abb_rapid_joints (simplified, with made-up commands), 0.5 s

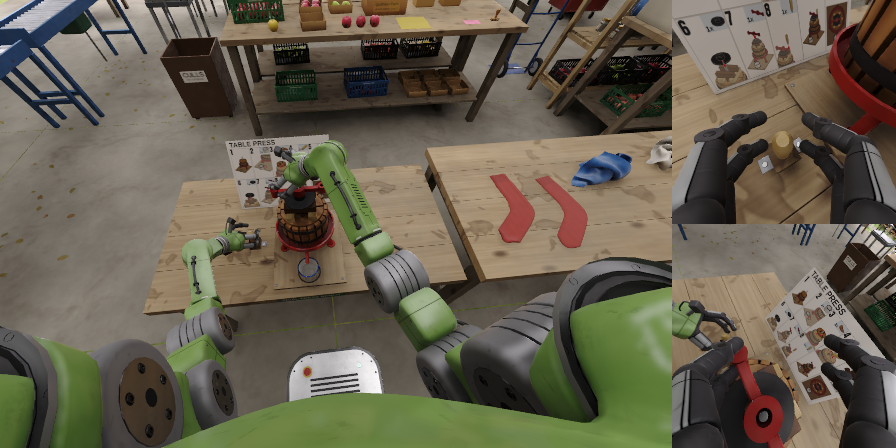R joints -20 3 63 42 43 -75 59, 660 98 350, 52 54 -66, 84 -44 30, 90, tips 18 -53 147, 18 53 147, -18 53 147, -18 -62 145. L joints 24 0 35 38 67 -61 27, 617 271 94, 66 -37 -65, -50 -87 -1, 38, tips 18 27 146, 18 -27 147, -18 -26 146, -18 27 147. Torso joints 799. Base. Camera 98 -8 912, 54 -6 -84, -11 -99 0
T_ROB_R: MoveAbsJ [-19.5,2.7,62.7,41.5,43.1,-74.7,58.5], v10, fine, tool0;
T_ROB_R: g_MoveTo 89.7;
T_ROB_R: Set_thumb [18.4,-52.9,147.1];
T_ROB_R: Set_index [18.4,52.8,146.8];
T_ROB_R: Set_middle [-18.4,52.8,146.9];
T_ROB_R: Set_ring [-18.4,-62.5,144.7];
T_ROB_L: MoveAbsJ [24.3,0.3,34.6,38.4,67.2,-61.0,26.9], v10, fine, tool0;
T_ROB_L: g_MoveTo 37.9;
T_ROB_L: Set_thumb [18.4,26.8,146.2];
T_ROB_L: Set_index [18.4,-27.1,146.6];
T_ROB_L: Set_middle [-18.4,-26.5,146.4];
T_ROB_L: Set_ring [-18.4,27.1,146.7];
Set_torso [799.1];
Set_base [0.0,0.0,0.0];

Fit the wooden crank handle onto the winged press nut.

T_ROB_R: MoveAbsJ [-19.9,3.4,61.7,41.5,41.5,-72.0,58.4], v10, fine, tool0;
T_ROB_R: g_MoveTo 90.1;
T_ROB_R: Set_thumb [18.4,-53.1,147.0];
T_ROB_R: Set_index [18.4,53.1,146.8];
T_ROB_R: Set_middle [-18.4,53.1,146.9];
T_ROB_R: Set_ring [-18.4,-24.4,146.4];
T_ROB_L: MoveAbsJ [24.5,1.9,33.4,37.3,67.5,-60.6,26.1], v20, fine, tool0;
T_ROB_L: g_MoveTo 37.8;
T_ROB_L: Set_thumb [18.4,27.0,146.1];
T_ROB_L: Set_index [18.4,-27.3,146.7];
T_ROB_L: Set_middle [-18.4,-26.7,146.5];
T_ROB_L: Set_ring [-18.4,27.4,146.8];
Set_base [-0.1,0.0,0.0];
